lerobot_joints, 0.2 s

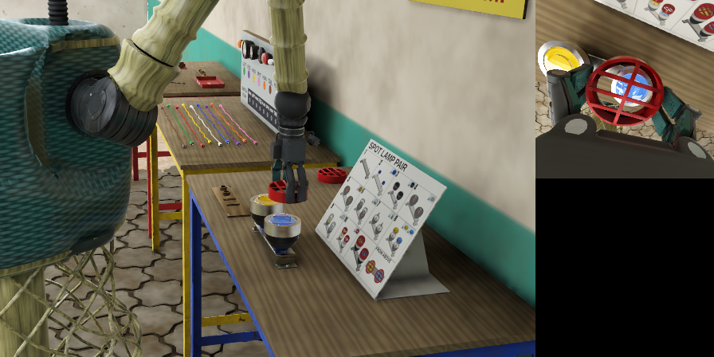R joints 156 19 -6 138 -44 -19 52, 486 -319 173, 1 2 -100, -41 -91 -2, 98. Torso joints 716. Base. Camera -685 -1515 751, 64 70 -31, 74 -67 3
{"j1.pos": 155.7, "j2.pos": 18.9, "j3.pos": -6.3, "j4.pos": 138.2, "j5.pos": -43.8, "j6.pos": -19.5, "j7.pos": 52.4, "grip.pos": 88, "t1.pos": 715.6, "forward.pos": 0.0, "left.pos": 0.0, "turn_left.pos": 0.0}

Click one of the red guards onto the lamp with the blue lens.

{"j1.pos": 153.1, "j2.pos": 17.5, "j3.pos": -9.4, "j4.pos": 139.7, "j5.pos": -45.5, "j6.pos": -14.8, "j7.pos": 52.3, "grip.pos": 79, "t1.pos": 715.5, "forward.pos": 0.0, "left.pos": 0.0, "turn_left.pos": 0.0}
